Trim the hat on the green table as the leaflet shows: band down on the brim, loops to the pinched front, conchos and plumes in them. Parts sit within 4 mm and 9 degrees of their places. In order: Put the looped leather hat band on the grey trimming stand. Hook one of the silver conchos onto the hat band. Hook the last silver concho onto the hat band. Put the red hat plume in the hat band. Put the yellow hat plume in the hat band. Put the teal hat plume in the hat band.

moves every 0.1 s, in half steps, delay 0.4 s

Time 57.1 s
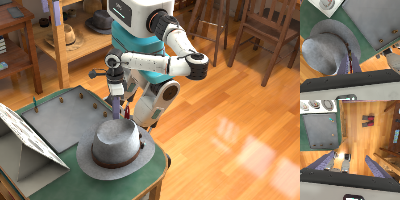C542 R406708612500600500444500583128e404653686 L487760507504598483479518596014e559691510

L474444524500502500500e470468495
L451464533500506500500
L428482539502514498500
L412496542506524501505
L404504541506530501500
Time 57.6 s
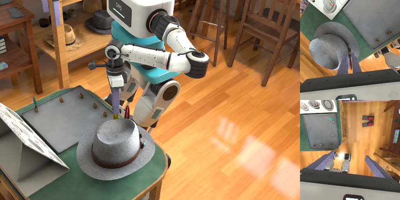C542 R406708612500600500444500583128e404653686 L486748510504598483479518596014e556686509

L402508539506534501509e407482503
L400512539506536503500e413486508
L402516539506536503503e414496512
L402518537508536501500e412502518
L402520535508536501500
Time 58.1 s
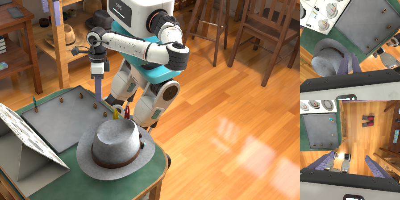C542 R406708612500600500444500583128e404653686 L463745521502599486498514599021e531679508

L402522533506536501500
L404524533504536500500
L404524533504536500500
L404526533504536500500
L405530531504536498500e414524558
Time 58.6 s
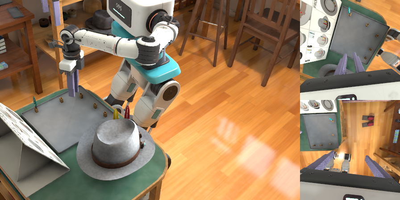C542 R406708612500600500444500583128e404653686 L436749531499600493532507594026e506680514

L407534529504534498500e413528568
L411538528504528500500e419530575
L417542524502520502500
L440540516500510502500
L465534507
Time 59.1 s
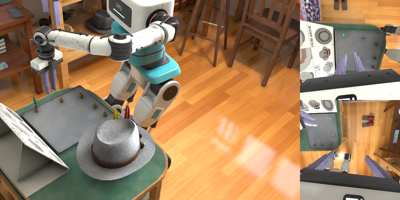C542 R406708612500600500444500583128e404653686 L410757541500600498562501578026e481687529

L482520498
hold
hold
hold
hold
